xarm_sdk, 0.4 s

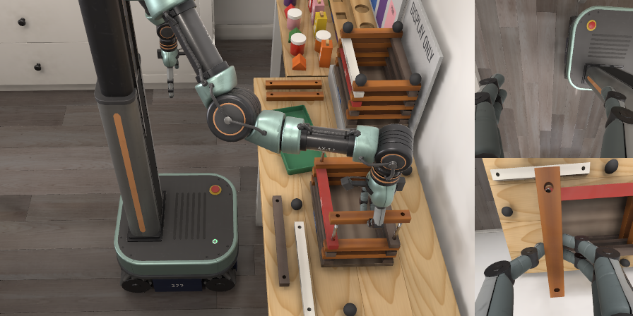R 514 -510 1002, 0 2 -100, 0 100 2, 18, tips 0 -18 145, 12 16 147, -12 17 146. L 0 300 677, 0 0 -100, 0 -100 0, 126, tips 0 75 145, 12 -74 147, -12 -74 147. Base. Camera 197 -1204 2044, 2 64 -77, 100 -2 1
right.set_servo_cartesian([513.5, -509.6, 1002.1, 179.0, -0.2, 179.9])
right.set_gripper_position(118)
right.move_thumb(0.0, -18.0, 144.6)
right.move_index(11.5, 16.5, 146.6)
right.move_middle(-11.5, 16.9, 146.3)
left.set_servo_cartesian([0.4, 299.8, 677.4, -179.9, 0.1, 0.0])
left.set_gripper_position(850)
left.move_thumb(0.0, 75.1, 145.4)
left.move_index(11.5, -74.1, 146.5)
left.move_middle(-11.5, -74.1, 146.5)
base.move(0.0, 0.0, 0.0)

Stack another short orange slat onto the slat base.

right.set_servo_cartesian([515.7, -512.6, 987.7, 178.5, -0.3, 179.9])
right.set_gripper_position(19)
right.move_thumb(0.0, 9.1, 130.6)
right.move_index(11.5, -6.9, 136.2)
right.move_middle(-11.5, -7.0, 135.3)
left.set_servo_cartesian([0.4, 300.0, 677.4, -179.9, 0.1, 0.0])
base.move(-0.1, 0.1, 0.0)
